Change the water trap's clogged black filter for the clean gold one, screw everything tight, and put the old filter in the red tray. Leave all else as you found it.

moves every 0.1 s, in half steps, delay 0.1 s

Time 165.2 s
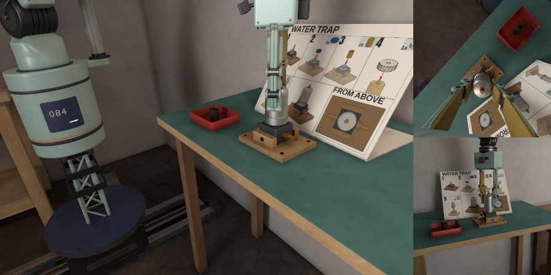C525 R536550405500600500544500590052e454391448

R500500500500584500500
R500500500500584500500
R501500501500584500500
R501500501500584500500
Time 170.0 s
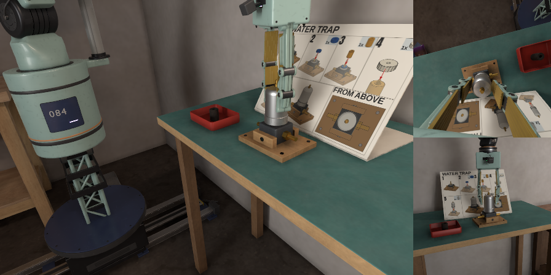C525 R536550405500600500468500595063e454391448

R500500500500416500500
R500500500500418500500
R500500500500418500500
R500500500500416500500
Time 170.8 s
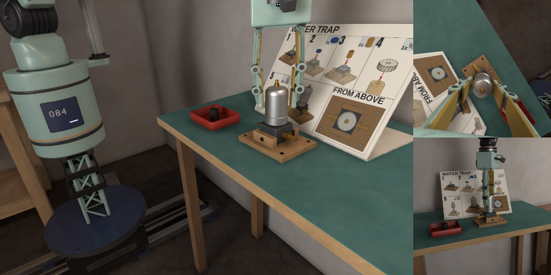C525 R536550405500600500400500501063e454392448

R500500500500416500500
R500500500500418500500
R500500500500424500500
R500500500500432500500
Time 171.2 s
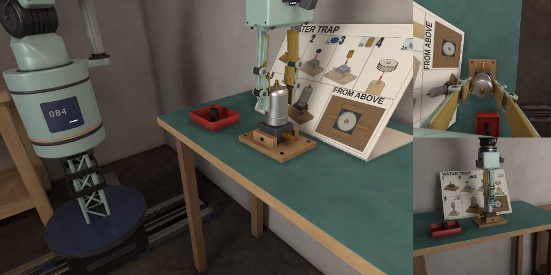C525 R536550405500600500417500445063e454391448

R500500500500450500500
R500500500500476500500
hold
hold
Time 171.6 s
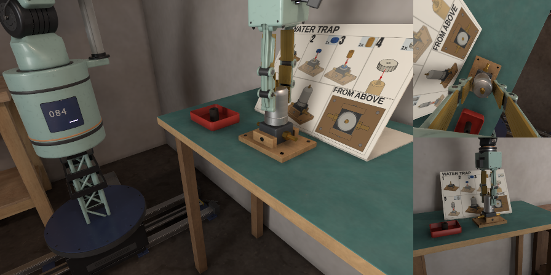C525 R536550405500600500432500427063e454391448

hold
R499500501500510500460
R499500501500522500460
R500500500500544500460
R501500499500562500460
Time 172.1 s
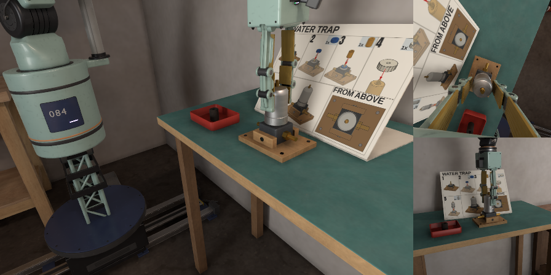C525 R536550405500600500424500435055e454391448

R500500500500574500490
R500500500500582500490
R500500500500584500490
R500500500500584500500
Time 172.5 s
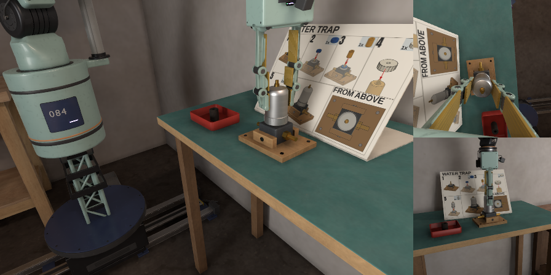C525 R536550405500600500401500486053e454392448

R500500500500582500500
R500500500499582499500
R500500500499584499500
R500500500500584500500
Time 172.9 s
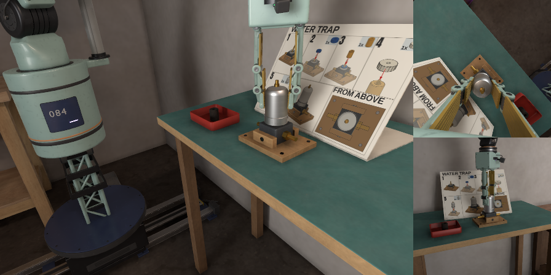C525 R536550405500600500411500545053e454392448

R500500500501584499500
R500500500500584500500
R500500500500582500500
R500500500500582500500
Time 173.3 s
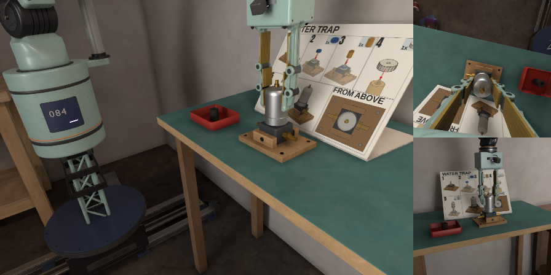C525 R536550405500600500454500589053e454392448

R500500500500584500500
R500500500500584500500
R500500500500582500500
R499500501500582500500
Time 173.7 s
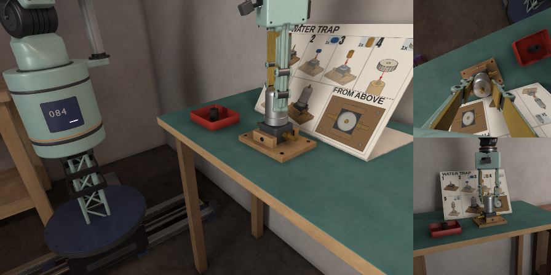C525 R536550405500600500513500599053e454392448

R499500501500584500500
R499500501500584500500
R499500501500584500500
R499500501500582500500
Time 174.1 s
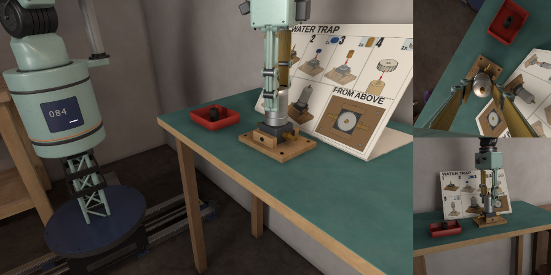C525 R536550405500600500568500574053e454392448

R499500501500582500500
R499500501500584500500
R500500503500584500500
R501500501500582500500
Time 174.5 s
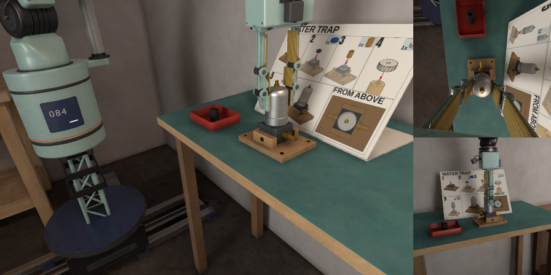C525 R536550405500600500598500521053e454391448

R501500501500582500500
R501500501500584500500
R501500501500584500500
R501500501501582499500
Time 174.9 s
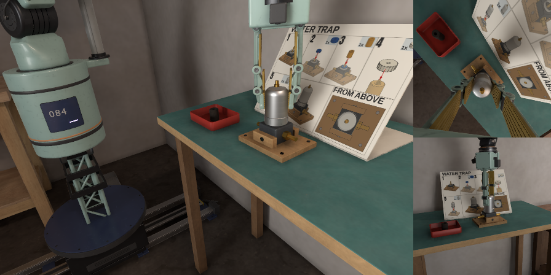C525 R536550405500600499595500468053e454391448

R501500501501582499500
R501500501501584499500
R501500501500584500500
R501500501500584500500
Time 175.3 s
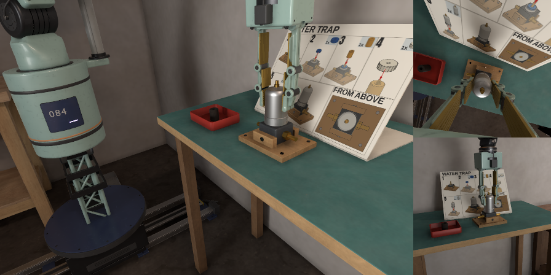C525 R535550405500600500552500415053e454392448

R501500501500582500500
R501500501501578499500
R501500501501568499500
R501500501500550500500
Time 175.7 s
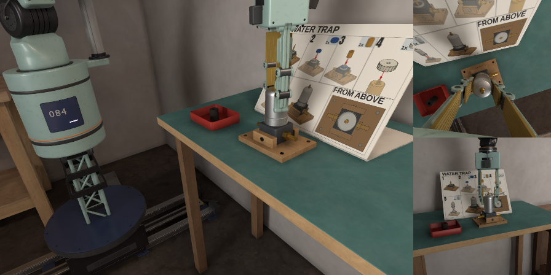C525 R535550405500600500496500400053e454392448

R501500501500524500500
hold
hold
R500500500500490500510
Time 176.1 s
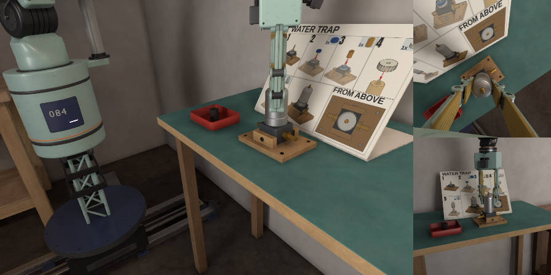C525 R535550405500600500480500402053e455392448

R500500500500476500509
R501500501500456500500
R501500501500438500500
R500500500500424500500
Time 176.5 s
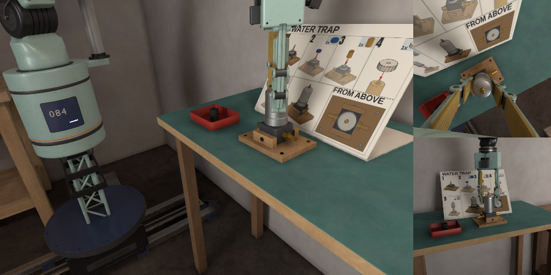C525 R536550405500600500502500400062e455392448

R499500499501418499500
R500500500501418499500
R500500500500418500500
R500500500500416500500
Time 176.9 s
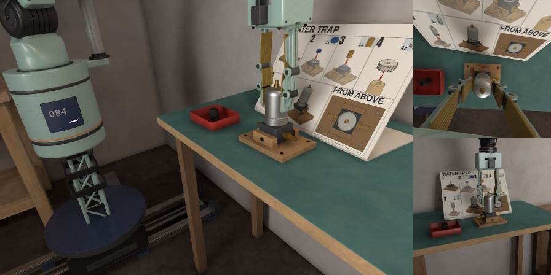C525 R536550405500600500558500419062e454392448

R500500500500416500500
R501500499500416500500
R500500500500418500500
R500500500500418500500
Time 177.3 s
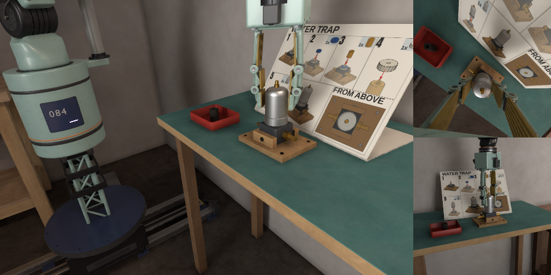C525 R536550405500600500595500468062e454392448

R500500500500418500500
R500500500500416500500
R500500500500416500500
R500500500500418500500
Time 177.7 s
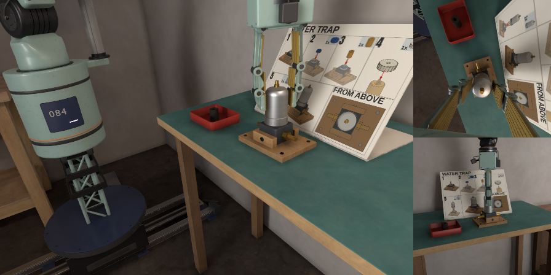C525 R536550405500600500596500528062e454392448

R500500500500418500500
R500500500500424500500
R500500500500434500500
R500500500500456500500
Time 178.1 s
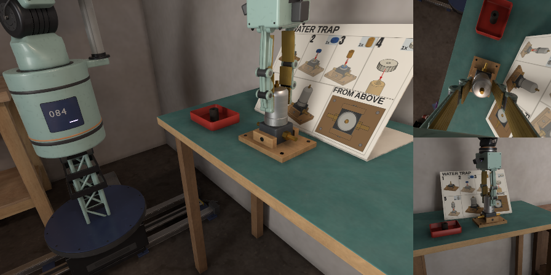C525 R536550405500600500565500576062e454392448

hold
R500500500500496500500
hold
hold
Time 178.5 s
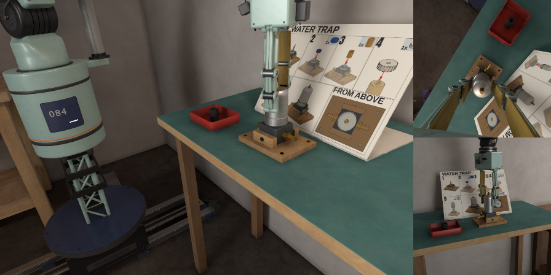C525 R536550405500600500553500585062e454392448

R500500500500504500460
R500500500500510500460
R500500500500522500460
R500500500500542500490
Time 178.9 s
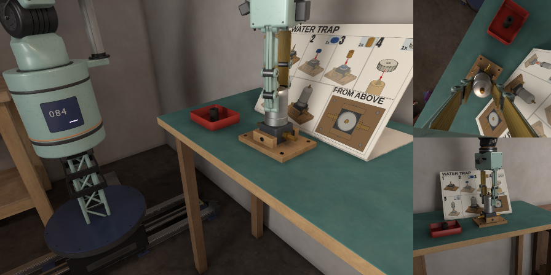C525 R536550405500600500560500580052e454392448

R500500500500562500490
R500500500500576500490
R500500500500582500500
R500500500500584500500
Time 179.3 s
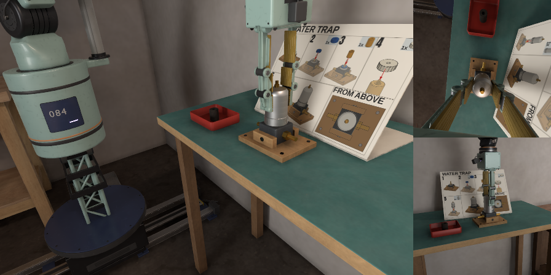C525 R536550405500600500588500547052e454392448

R500500500500586500500
R500500500500586500500
R500500500500584500500
R500500500500580500500
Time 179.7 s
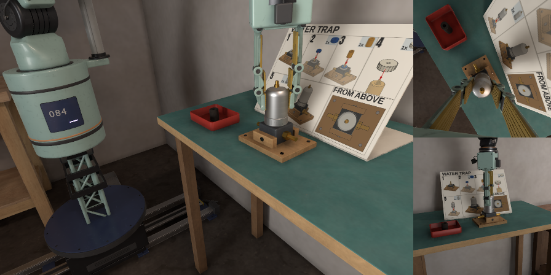C525 R536551405500600500598500478052e454392448

R500500500500564500500
R500500500500550500500
R500500500500542500500
R500500500500540500500
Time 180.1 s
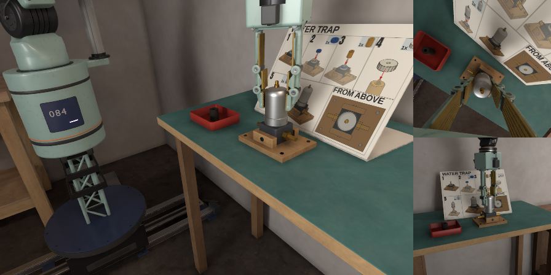C525 R536551405500600500581500441052e454392448

R500500500500540500500
R500500500500540500500
R500500500500540500500
R500500500500538500500
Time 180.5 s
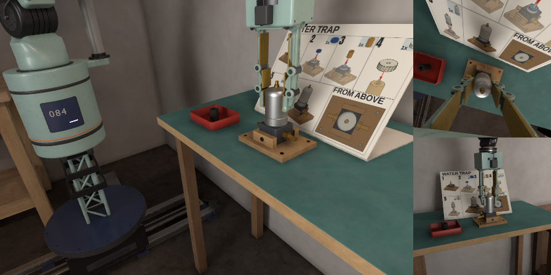C525 R536551405500600500561500421052e454392448

R500500500500530500500
R500500500500522500500
R500500500500516500500
R500500500500514500500
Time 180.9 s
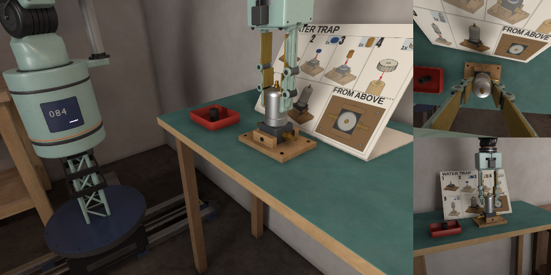C525 R536551405500600500547500412052e454392448

R500500500500500500500
hold
hold
hold
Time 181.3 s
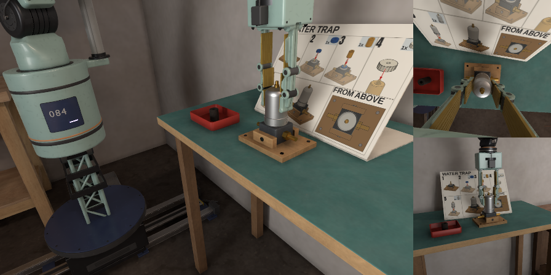C525 R536551405500600500547500412052e454392448

hold
R500500500500514500500
R500500500500528500500
R500500500500538500500
R500500500500540500500
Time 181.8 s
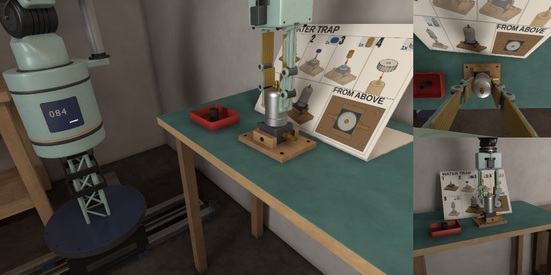C525 R536551405500600500534500406053e454392448

R500500500500526500500
R500500500499512499500
R500500500
hold
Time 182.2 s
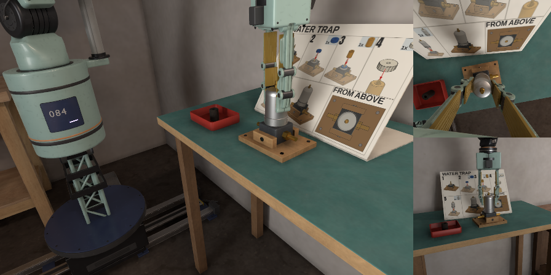C525 R536551405500600500523500403053e454392448

hold
R500500500500512500500
R500500500500520500500
R500500500500526500500
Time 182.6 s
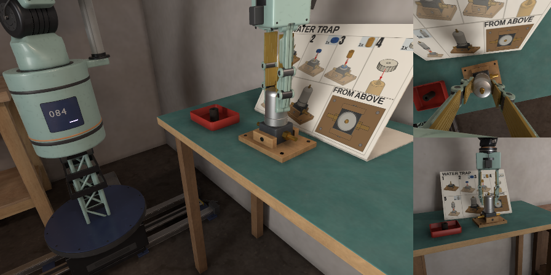C525 R536551405500600500516500401053e454392448

R500500500500524500500
R500500500500516500500
hold
hold
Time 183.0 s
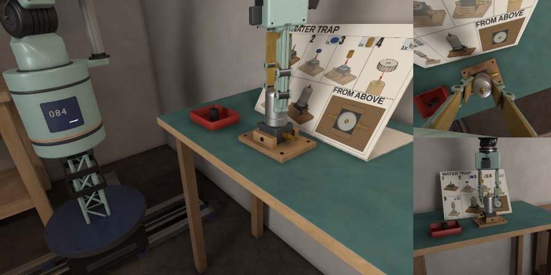C525 R536551405500600500507500400053e454392448

R500500500500504500540
R500500500500504500540
R500500500500504500540
R500500500500504500540
R500500500500502500540
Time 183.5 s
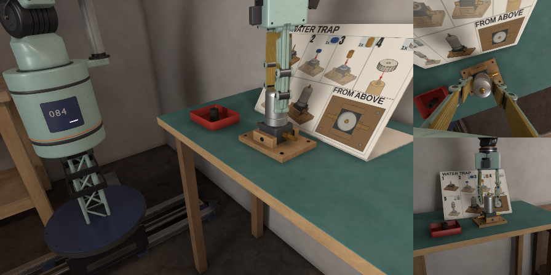C525 R536551405500600500506500400076e454392448

R500500500500500500540
R500500500500500500540
R500500500500500500540
R500500500500500500540
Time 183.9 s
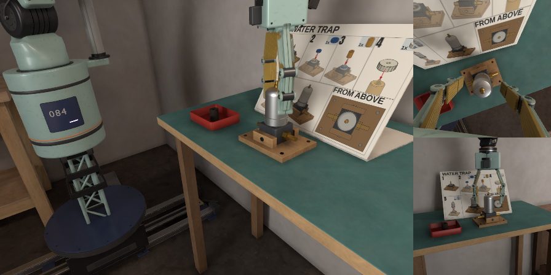C525 R536551405500600500505500400129e454392448

R500500500500500500540
hold
hold
R500498500
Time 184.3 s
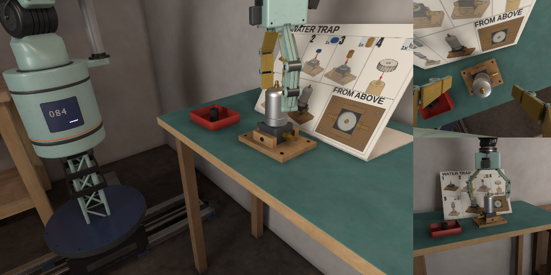C525 R536551405500600500505500400176e454392448

R500486500
R500470500
R500452500
R500440500
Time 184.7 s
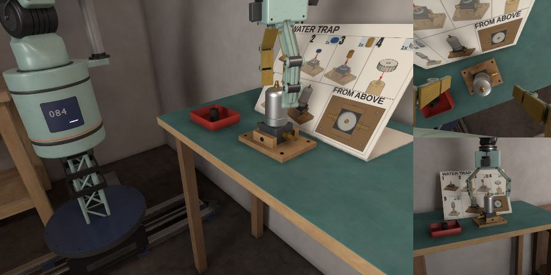C525 R536546405500600500505500400176e452389449

R496432501
R489428505
R473422515
R456420523
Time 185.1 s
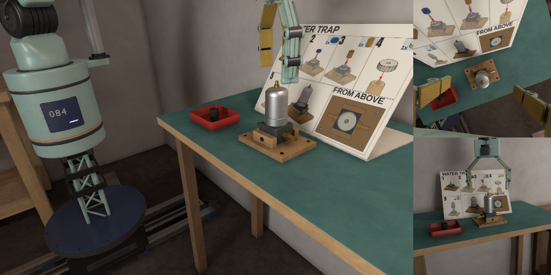C525 R534532406501600500505500400176e445380453

R446424530
R446434530
R454452525
R469468517
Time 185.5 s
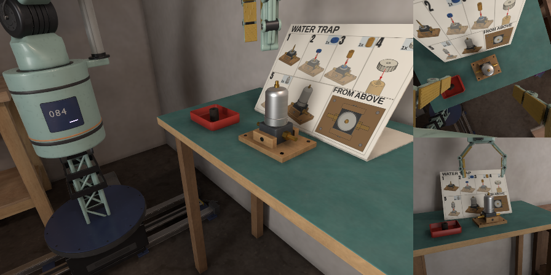C525 R523517412502600499505499400176e434366459

R483484508
hold
hold
hold
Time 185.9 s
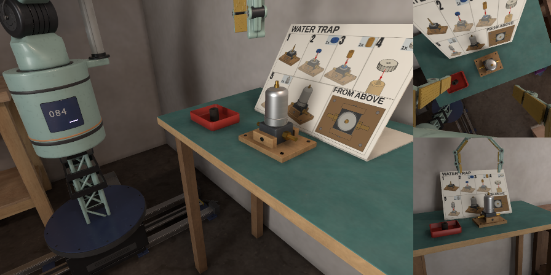C525 R520514413501600500505500400176e432365460

hold
hold
hold
hold
